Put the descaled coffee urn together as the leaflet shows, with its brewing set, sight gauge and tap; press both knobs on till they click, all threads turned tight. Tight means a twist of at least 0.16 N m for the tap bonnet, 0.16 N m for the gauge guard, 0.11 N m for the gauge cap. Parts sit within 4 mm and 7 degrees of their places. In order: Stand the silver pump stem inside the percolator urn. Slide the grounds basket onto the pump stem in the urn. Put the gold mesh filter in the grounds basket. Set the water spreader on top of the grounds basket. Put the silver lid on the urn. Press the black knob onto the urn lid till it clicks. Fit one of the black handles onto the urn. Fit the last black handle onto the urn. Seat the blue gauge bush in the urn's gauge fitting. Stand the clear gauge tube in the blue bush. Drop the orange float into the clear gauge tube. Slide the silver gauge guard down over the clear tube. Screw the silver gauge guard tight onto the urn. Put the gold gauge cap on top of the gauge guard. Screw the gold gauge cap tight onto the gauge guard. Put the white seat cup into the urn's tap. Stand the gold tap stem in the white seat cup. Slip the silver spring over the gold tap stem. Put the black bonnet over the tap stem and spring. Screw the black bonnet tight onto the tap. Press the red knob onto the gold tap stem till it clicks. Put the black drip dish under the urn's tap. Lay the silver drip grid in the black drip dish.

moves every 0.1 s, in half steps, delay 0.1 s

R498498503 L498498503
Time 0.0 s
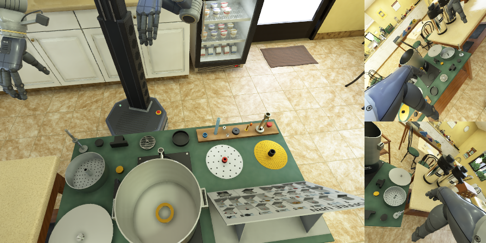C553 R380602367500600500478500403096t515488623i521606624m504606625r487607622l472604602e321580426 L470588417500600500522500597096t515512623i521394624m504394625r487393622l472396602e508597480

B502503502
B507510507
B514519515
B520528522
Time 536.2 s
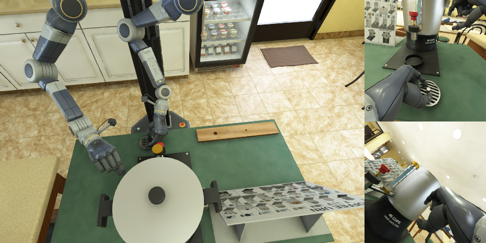C553 R447653313548561437553423466027t515518624i515576625m506543574r490540566l478539560e357622406 L458694367442574467450500587011t515472624i516435625m507456574r490459566l478461560e444607455

hold
Lt500497501i500504500
Li500505500
Lt500496500i500505500
Lt499494500i500506500
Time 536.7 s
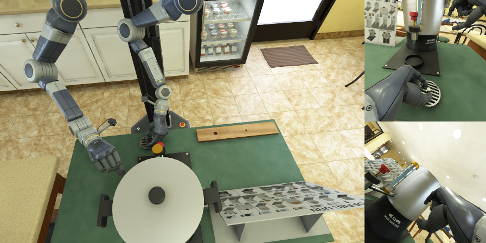C553 R447653312548561437553423466027t515518624i515576625m506543574r490540566l478539560e357622406 L458694367442574467450500587007t516469625i516438626m507456574r490459566l478461560e444607455

Lt499495500i500506500
Lt499500500i500506500
Lt500497499i501504499
Lt500492498i501508497m500500498r500500498l501499498
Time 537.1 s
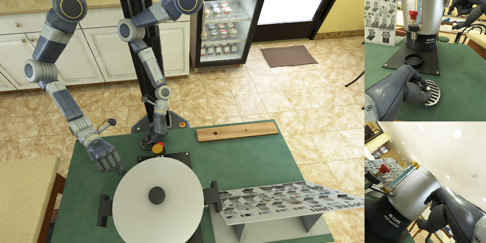C553 R447653313548561437553423466027t515518624i515576625m506543574r490540566l478539560e357622406 L458694367442574467450500587003t515467625i516442627m507456574r490459566l478461560e444607455

Lt501489496i502508496m500500497r500500497
Lt500490497i501509497m500500497l501499497
Lm500500497r500500497
Lt500494499i501507498m500500497r500500497l500500498
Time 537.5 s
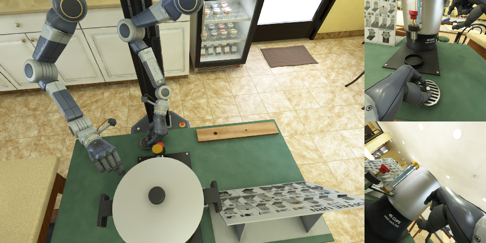C553 R447653312548561437553423466027t515518624i515576625m506543574r490540566l478539560e357622406 L458694367442574467450500587001t515466624i516442626m507456570r490459562l479460557e444607455

Lt500495499i501506498m500500497l500500498
L502498502r499499498
L502494502
L502486502
L506476501500498502500
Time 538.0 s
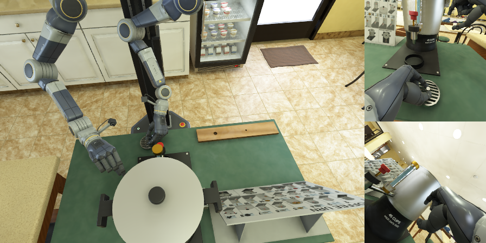C553 R447653312548561437553423466027t515518624i515576625m506543574r490540566l478539560e357622406 L458693367442575467450500587002t515466625i516443626m507456568r490459560l479460555e443606455

L514468498500496502500
L527460491500492500500e492484503
L538456484500488500500e495490506
L549458473500484500500e492492481
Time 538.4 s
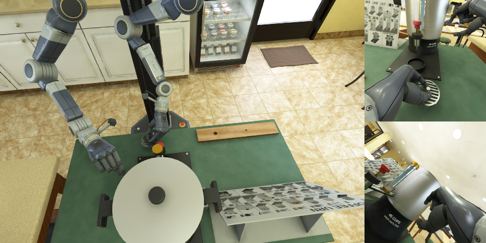C553 R447653312548561437553423466027t515518624i515576625m506543574r490540566l478539560e357622406 L462686365443574464446500584002t515466625i516443626m507456568r490459560l479460555e442603455

L557464460498482500500
L556474444498484500500
L553488433500486500500e507518438
L542500430500490500500e514528443
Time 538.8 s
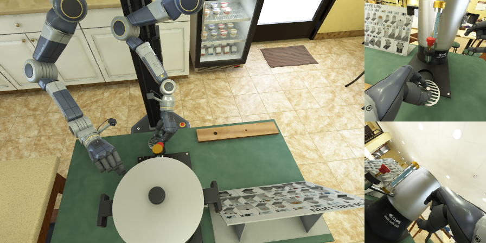C553 R447653312548561437553423466027t515518624i515576625m506543574r490540566l478539560e357622406 L474679355448574457436500577001t515466625i516443626m507456568r490459560l479460555e441603444

L529508435500494500500e514522441
L518516446500496500500t500493498i501507498e515520449
L510518459t500492498i501508498e519524472
L505518474m500500499l500499499e519528492
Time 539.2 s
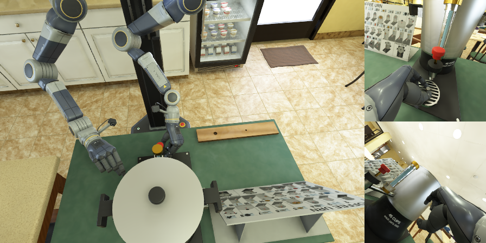C553 R447653312548561437553423466027t515518624i515576625m506543574r490540566l478539560e357622406 L479681342450574456433499575001t515466625i516443626m507456568r490459560l479460555e443607435

L503514488t501491497i502509497m500500498r500499498l500499498e516524504
L502510498t501492498m500499498
L502506502t501495498i501506498
Lm500500501r500500501l501500501
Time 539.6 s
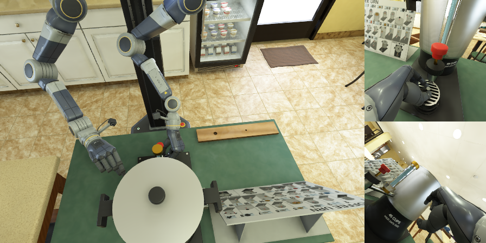C553 R447653313548561437553423466027t515518624i515576625m506543574r490540566l478539560e357622406 L480685338450574456433500574002t516466625i517443626m507455566r490458558l478459553e447612434

hold
Lt500494499m500501502r500501502l500501501
hold
hold
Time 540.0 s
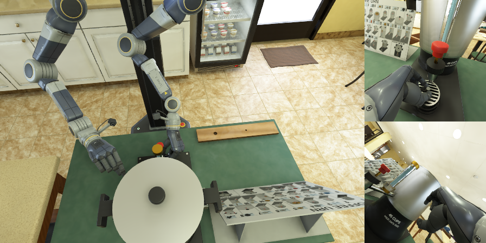C553 R447653312548561437553423466027t515518624i515576625m506543574r490540566l478539560e357622406 L480685338450574456433500574002t516466625i516443626m507456567r490459560l478460554e447612434

hold
hold
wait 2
L500504502
L498510502
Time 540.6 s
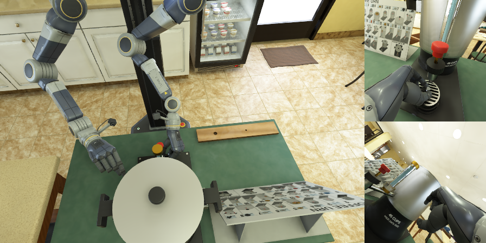C553 R447653312548561437553423466027t515518624i515576625m506543574r490540566l478539560e357622406 L480685338450574456433500574001t516466625i516443626m507456568r490459560l478460554e447612434

L500510502
L502508502
L500512500
L500516500
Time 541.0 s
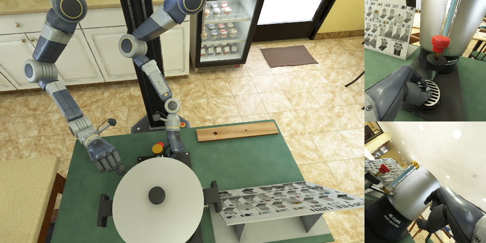C553 R447653312548561437553423466027t515518624i515576625m506543574r490540566l478539560e357622406 L480688338450574456433500574001t516466625i516443626m507456568r490459560l478460554e448613435

L502516502
L502514502
L500508502
L502502502
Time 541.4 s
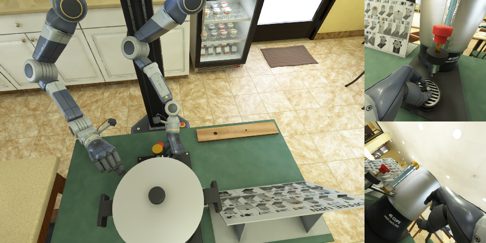C553 R447653312548561437553423466027t515518624i515576625m506543574r490540566l478539560e357622406 L479691338450574456433500574001t516466625i516443626m507456568r490459560l478460554e450616435

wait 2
L502500502t500497499i500503499
Lt499500500i500500501
Lt500502500i500498500
Lt500503500i500497500
Lt500504500i500496499
Lt499507500i499492500m500500502r500500502l500500501
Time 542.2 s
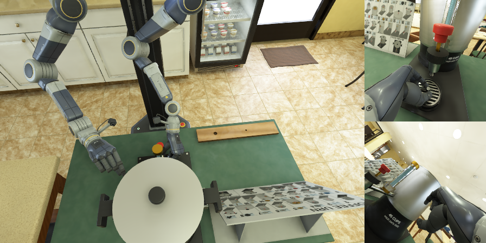C553 R447653312548561437553423466027t515518624i515576625m506543574r490540566l478539560e357622406 L480691338450574456433500574004t516468625i516441626m507456568r490459560l478460554e450616435

Lt499507500i499494500r500501503l500500502
Lt498507500i499494500m500500502
Li499494500m500500502r500501503l500500502
Lt497506500i499494500m499500502r500500502
Li499494501m499500502r500500502l501500502
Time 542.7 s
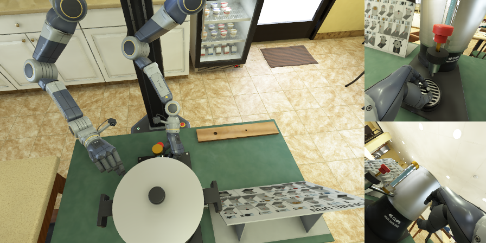C553 R447653313548561437553423466027t515518624i515576625m506543574r490540566l478539560e357622406 L479691338450574455433500574009t517471624i516437624m507456571r490460564l478460557e450616435

Lt497504500m500500503r500500502l501501503
Lt499497500i500500501m500500502r500500501l501501502
Lt499492499i501505499m500500498r500500498l500500498
Lr500500497l501500497
